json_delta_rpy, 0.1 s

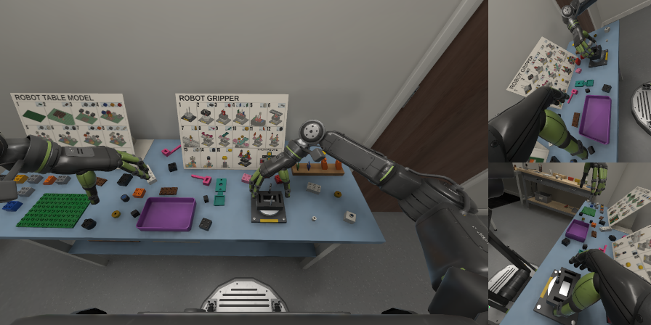R 388 -84 920, -41 1 -91, 1 100 0, 90, tips 15 -6 124, 21 100 126, 3 99 126, -13 100 122, -27 99 105. L 337 304 1039, 0 0 -100, -63 77 0, 96, tips 15 12 123, 21 -106 124, 4 -106 125, -13 -107 122, -28 -104 102. Base. Head 0 49. Camera 100 1 1401, 66 0 -75, 0 -100 0

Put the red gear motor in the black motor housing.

{"right": {"position": {"x": 11.5, "y": -0.1, "z": 6.0}, "rotation": {"roll": 0.0, "pitch": -2.0, "yaw": 0.0}, "grip": 0.81, "thumb": {"thumb_x": 0.1, "thumb_y": 11.6, "thumb_z": 0.0}, "index": {"index_x": 0.1, "index_y": -9.9, "index_z": 0.0}, "middle": {"middle_x": 0.9, "middle_y": -10.3, "middle_z": 0.0}, "ring": {"ring_x": 1.0, "ring_y": -12.2, "ring_z": 0.0}, "little": {"little_x": 0.4, "little_y": -11.9, "little_z": 4.4}}}
